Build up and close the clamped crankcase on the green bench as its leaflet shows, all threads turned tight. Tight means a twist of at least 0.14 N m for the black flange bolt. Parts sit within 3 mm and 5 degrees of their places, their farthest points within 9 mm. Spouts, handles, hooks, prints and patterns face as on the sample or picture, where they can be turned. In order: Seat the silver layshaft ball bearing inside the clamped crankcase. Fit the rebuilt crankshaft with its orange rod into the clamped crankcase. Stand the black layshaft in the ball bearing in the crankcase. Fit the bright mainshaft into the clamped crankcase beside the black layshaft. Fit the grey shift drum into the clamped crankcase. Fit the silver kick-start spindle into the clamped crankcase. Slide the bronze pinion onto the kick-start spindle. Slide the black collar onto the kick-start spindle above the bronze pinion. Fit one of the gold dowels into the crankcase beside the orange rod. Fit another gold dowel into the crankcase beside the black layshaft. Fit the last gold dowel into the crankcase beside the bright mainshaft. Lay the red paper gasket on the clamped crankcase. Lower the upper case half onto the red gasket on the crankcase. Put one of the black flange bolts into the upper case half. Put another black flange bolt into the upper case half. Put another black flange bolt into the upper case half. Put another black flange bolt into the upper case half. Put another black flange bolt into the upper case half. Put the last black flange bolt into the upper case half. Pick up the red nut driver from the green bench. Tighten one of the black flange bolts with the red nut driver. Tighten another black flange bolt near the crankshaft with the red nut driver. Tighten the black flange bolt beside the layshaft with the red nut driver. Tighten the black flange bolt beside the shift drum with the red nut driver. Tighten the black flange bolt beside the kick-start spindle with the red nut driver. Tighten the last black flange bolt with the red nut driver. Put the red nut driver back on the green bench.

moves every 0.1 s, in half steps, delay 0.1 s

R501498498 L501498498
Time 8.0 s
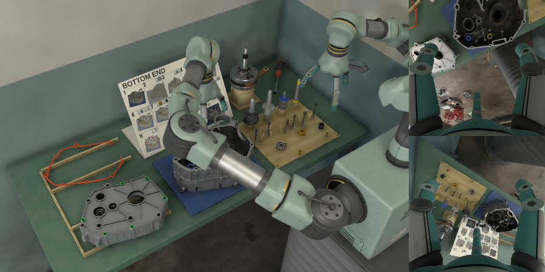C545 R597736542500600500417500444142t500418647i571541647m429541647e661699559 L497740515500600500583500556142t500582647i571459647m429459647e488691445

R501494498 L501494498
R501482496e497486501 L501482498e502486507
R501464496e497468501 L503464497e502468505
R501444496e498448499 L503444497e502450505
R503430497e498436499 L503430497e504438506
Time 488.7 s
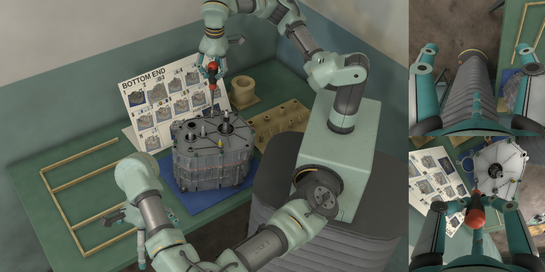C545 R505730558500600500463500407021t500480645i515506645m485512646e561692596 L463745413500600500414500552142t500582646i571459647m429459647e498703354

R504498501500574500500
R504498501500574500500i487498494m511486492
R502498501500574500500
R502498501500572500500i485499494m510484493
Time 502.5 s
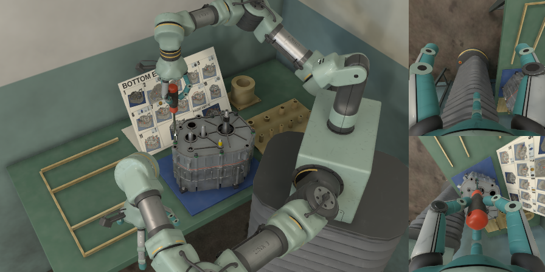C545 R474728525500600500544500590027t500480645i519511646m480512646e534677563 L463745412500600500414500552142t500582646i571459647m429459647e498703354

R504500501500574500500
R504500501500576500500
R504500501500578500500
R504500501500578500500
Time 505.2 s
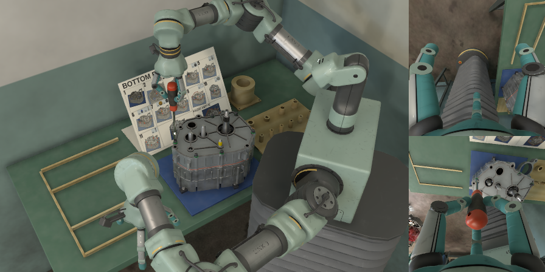C545 R474726526500600500599500516027t500480646i518511646m480511646e534677563 L463745413500600500414500552142t500582646i571459647m429459647e498703354

R503500499
R503504499
R503506499
R503506499
R503506499
hold
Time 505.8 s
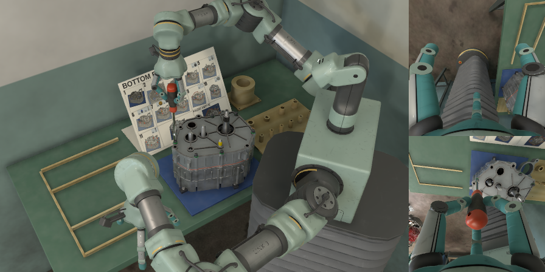C545 R474727525500600500599500516027t500480646i518511646m480511646e533678563 L463745412500600500414500552142t500582646i571459647m429459647e498703354

R504504501
R504502501500506500500
R504502501500518500500
R504502501500510500500
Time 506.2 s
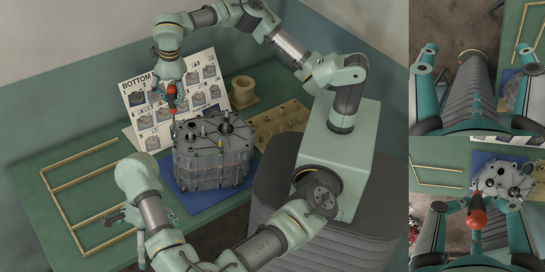C545 R473728525500600500599500516027t500480646i518511646m480511646e533678563 L463745412500600500414500552142t500582646i571459647m429459647e498703354

R504502501500486500500
R504504501500474500500
R504504501500486500500
R504506501500502500500
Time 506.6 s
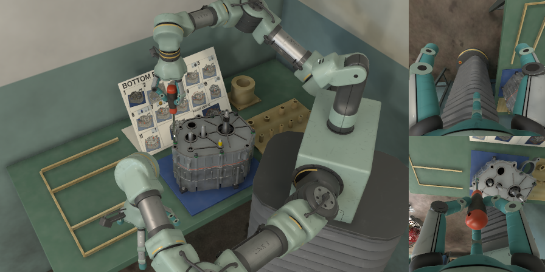C545 R474728525500600500598500519027t500480646i518511646m480511646e533678563 L463745412500600500414500552142t500582646i571459647m429459647e498703354

hold
hold
R504498501500498500500
hold
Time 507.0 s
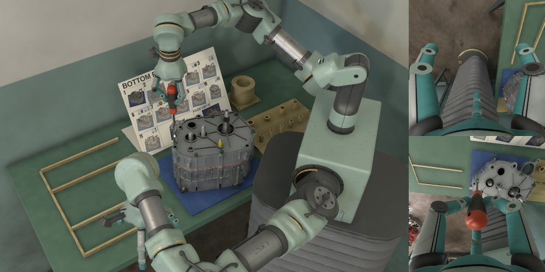C545 R474728525500600500599500516027t500480646i518511646m480511646e533678564 L463745412500600500414500552142t500582646i571459647m429459647e498703354

hold
hold
R504498501
hold
R504498501500508500500
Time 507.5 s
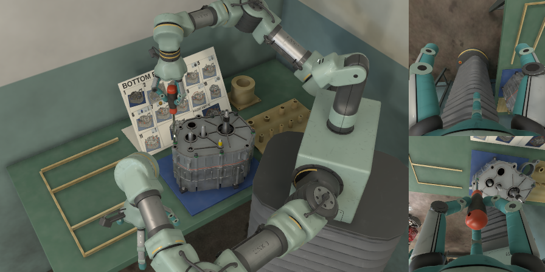C545 R474728525500600500598500518027t500480646i518511646m480511646e533678563 L463745412500600500414500552142t500582646i571459647m429459647e498703354

R504498501500528500500t499506498i485496494m518494493
R502498501500550500500
R502498501500566500500
R504500501500574500500
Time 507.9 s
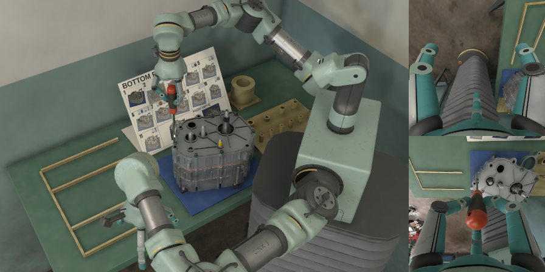C545 R474728525500600500600500502027t500480646i519511646m480511646e533678563 L463745412500600500414500552142t500582646i571459647m429459647e498703354

R504500501500576500500
R504500501500578500500
R504500501500578500500
R503502503500578500500
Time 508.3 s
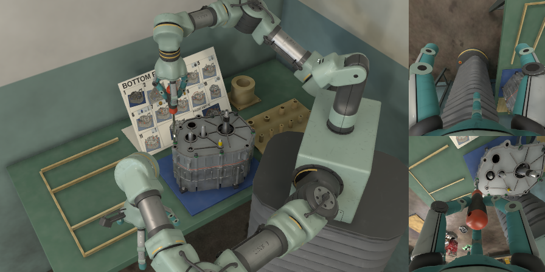C545 R474728525500600500590500457027t500480646i519511646m480511646e532679564 L463745412500600500414500552142t500582646i571459647m429459647e498703354

R503502503499578502500
R504502501499570502500
R504504501500550500500
hold
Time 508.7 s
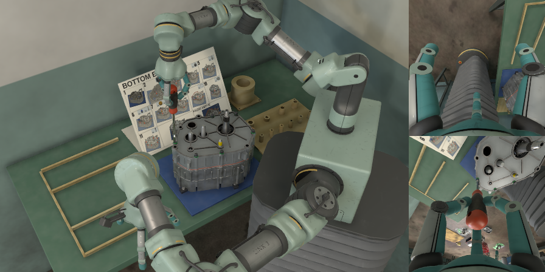C545 R474728525499600500570500429027t500480646i519511646m480511646e532680564 L463745412500600500414500552142t500582646i571459647m429459647e498703354

hold
R502506501
hold
hold
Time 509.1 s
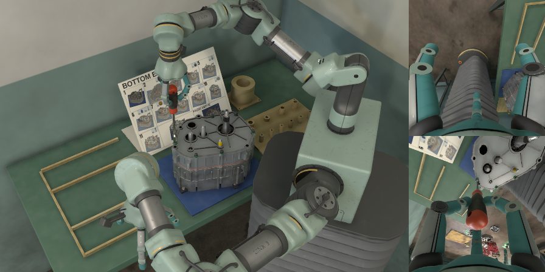C545 R474728525500600500564500423027t500480646i519511646m480511646e532680564 L463745412500600500414500552142t500582646i571459647m429459647e498703354

hold
R503504503500506500500
R503500503500526500500
R503498503500548500500
R504498501500566500500
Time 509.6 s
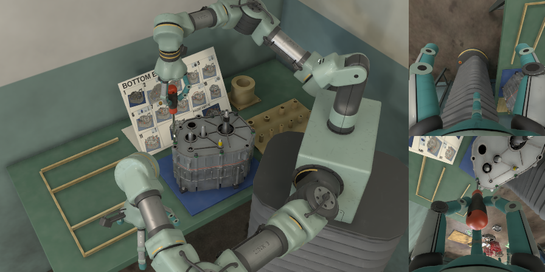C545 R474728525500600500556500417027t500480646i519511646m480511646e532680564 L463746412500600500414500552142t500582646i571459647m429459647e498703354

R504500501500574500500
R504500501500576500500
R504500501500578500500
R504500501500578500500
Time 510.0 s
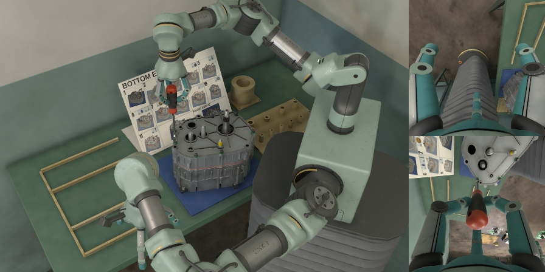C545 R474728525500600500519500402027t500480646i519511646m480512646e532681564 L463745412500600500414500552142t500582646i571459647m429459647e498703354

R504500501499578502500
R504502501499578502500
R504502501499570502500
R504502501498550499500
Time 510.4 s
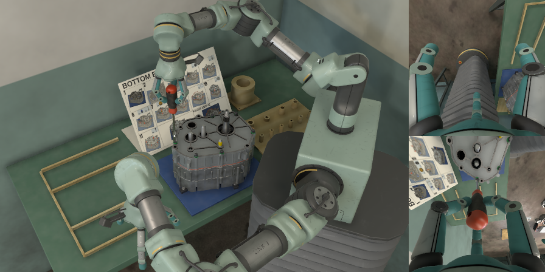C545 R474728525500600500482500402027t500480646i519511646m480512646e531682565 L463745412500600500414500552142t500582646i571459647m429459647e498703354

R504504501
hold
R502506501
hold
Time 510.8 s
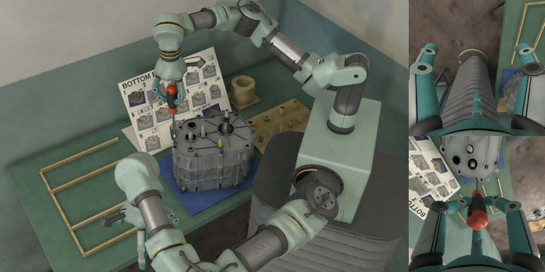C545 R474728525500600499466499406027t500480646i519511646m480512646e531683565 L463745412500600500414500552142t500582646i571459647m429459647e498703354

hold
R504500501
R504494501
R504488501
R504484501502498501500
R504484501
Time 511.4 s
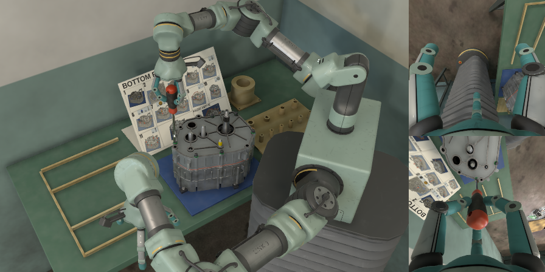C545 R474728525500600499466499406027t500480646i519511646m480512646e531683565 L463746413500600500414500552142t500582646i571459647m429459647e498703354

hold
hold
R504494501500500500500
hold
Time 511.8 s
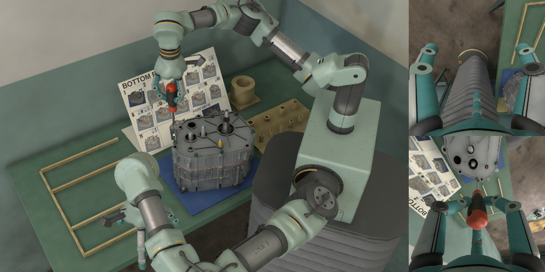C545 R474726525500600500466500406027t500480646i519511646m480512646e531681564 L463745412500600500414500552142t500582646i571459647m429459647e498703354

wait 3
R504500501t499505498i485497494m518493491
R504502501
R506504502
R506504502
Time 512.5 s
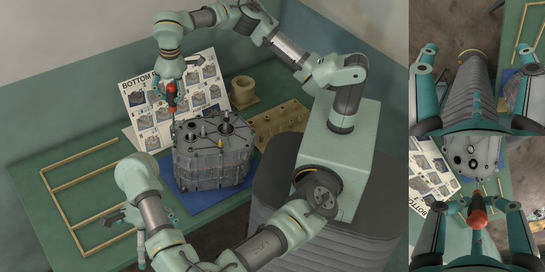C545 R474726525500600500466500406027t500480646i519511646m480511646e531681564 L463745412500600500414500552142t500582646i571459647m429459647e498703354

R506504502
R504504501
R504504501
R504504501500502500500
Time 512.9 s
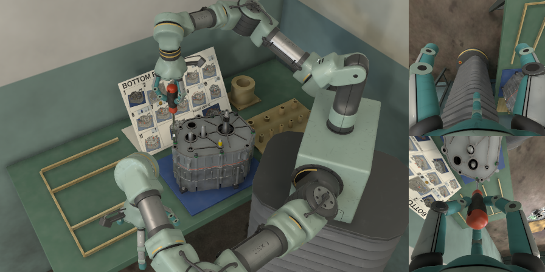C545 R474728525500600500466500406027t500480646i519511646m480511646e531682565 L463745413500600500414500552142t500582646i571459647m429459647e498703354

R504502501500512500500
R504504501500518500500
R504504501500500500500
R504506501500476500500
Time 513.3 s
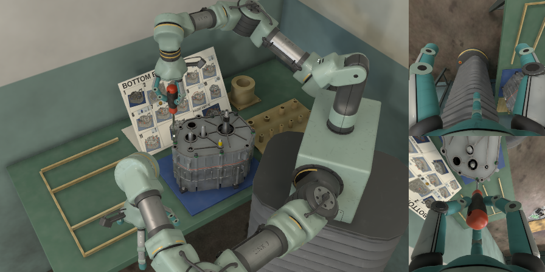C545 R474728525500600500462500407027t500480646i519511646m480511646e531682565 L463745412500600500414500552142t500582646i571459647m429459647e498703354

R504506501500478500500
R503508503500494500500
R504498501500500500500
hold
